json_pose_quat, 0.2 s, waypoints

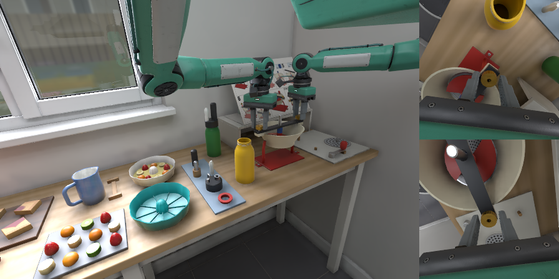R 559 -257 176, 0 -1 -100, 100 -3 0, 35. L 526 -54 177, 0 0 -100, 79 61 0, 35. Base. Camera -125 306 440, 90 -22 -39, -27 -96 -8
{"right": {"position": [0.559, -0.257, 0.176], "rotation": [0.001, 0.716, 0.698, -0.004], "gripper": 0.035}, "left": {"position": [0.526, -0.054, 0.177], "rotation": [0.002, -0.440, -0.898, 0.000], "gripper": 0.035}, "base": [0.000, 0.000, 0.000]}

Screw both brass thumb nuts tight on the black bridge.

{"right": {"position": [0.559, -0.257, 0.177], "rotation": [0.003, 0.919, 0.394, 0.000], "gripper": 0.025}, "left": {"position": [0.525, -0.055, 0.177], "rotation": [0.001, -0.733, -0.681, -0.002], "gripper": 0.025}}
